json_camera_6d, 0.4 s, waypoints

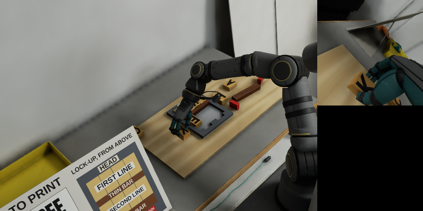R 81 88 1394, 1 79 62, -73 43 -54, 28, tips 13 18 104, 18 59 105, 3 59 105. Base. Camera 1082, -9 -74 -67
{"arm": {"position": [0.081, 0.088, 1.394], "rotation": [0.686, 0.442, -0.578, -0.727, 0.430, -0.535], "gripper": 0.028, "thumb": [0.013, 0.018, 0.104], "index": [0.018, 0.059, 0.105], "middle": [0.003, 0.059, 0.105]}, "base": [0.000, 0.000, 0.000]}

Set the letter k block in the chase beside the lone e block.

{"arm": {"position": [0.150, 0.017, 1.470], "rotation": [0.676, 0.449, -0.585, -0.732, 0.315, -0.604], "gripper": 0.014, "thumb": [0.014, 0.032, 0.102], "index": [0.018, 0.050, 0.103], "middle": [0.004, 0.055, 0.104]}, "base": [0.000, 0.000, 0.000]}
